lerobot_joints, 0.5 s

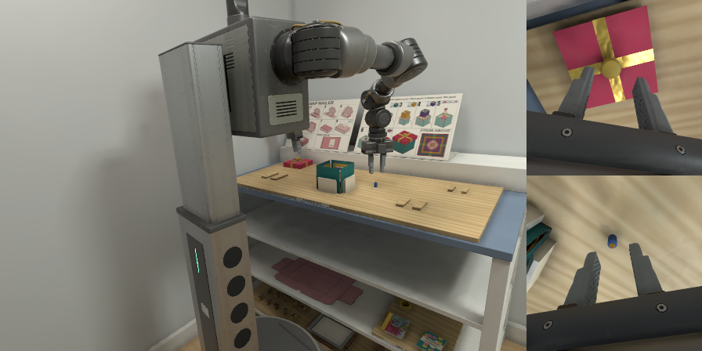R joints 89 6 -121 70 -61 10 102, 587 -110 86, 0 0 -100, 82 -57 0, 34. L joints 89 31 -124 53 -54 19 -81, 662 413 102, 11 -4 -99, -35 -94 0, 44. Torso joints 813. Base. Camera -465 -725 416, 59 76 -27, 78 -62 -8
{"right_j1.pos": 89.5, "right_j2.pos": 5.7, "right_j3.pos": -120.8, "right_j4.pos": 69.8, "right_j5.pos": -60.6, "right_j6.pos": 9.6, "right_j7.pos": 101.7, "right_grip.pos": 31, "left_j1.pos": 89.4, "left_j2.pos": 31.4, "left_j3.pos": -123.9, "left_j4.pos": 52.8, "left_j5.pos": -54.1, "left_j6.pos": 18.7, "left_j7.pos": -81.3, "left_grip.pos": 40, "t1.pos": 812.7, "forward.pos": 0.0, "left.pos": 0.0, "turn_left.pos": 0.0}

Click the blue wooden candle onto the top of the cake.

{"right_j1.pos": 89.5, "right_j2.pos": 5.7, "right_j3.pos": -120.8, "right_j4.pos": 69.8, "right_j5.pos": -60.6, "right_j6.pos": 9.7, "right_j7.pos": 101.7, "right_grip.pos": 31, "left_j1.pos": 89.1, "left_j2.pos": 31.2, "left_j3.pos": -124.2, "left_j4.pos": 51.7, "left_j5.pos": -53.7, "left_j6.pos": 19.0, "left_j7.pos": -81.8, "left_grip.pos": 40, "t1.pos": 812.7, "forward.pos": 0.0, "left.pos": 0.0, "turn_left.pos": 0.0}
